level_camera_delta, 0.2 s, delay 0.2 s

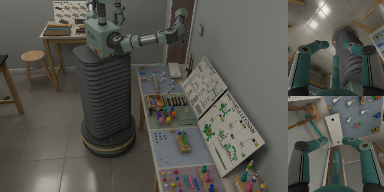R 291 765 1702, 0 100 0, -74 0 67, 38, tips 0 -30 147, 22 13 147, -22 13 147. L -219 749 2095, 0 100 0, 100 0 -9, 40, tips 0 28 147, 24 -14 146, -24 -14 146. Base. Camera 1867, 2 61 80, 100 -3 0

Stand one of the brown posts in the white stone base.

R550493474500489500475t500513496i485492494m515492494 L500500500500500500501t500500500i500500500m500500500 B500500500
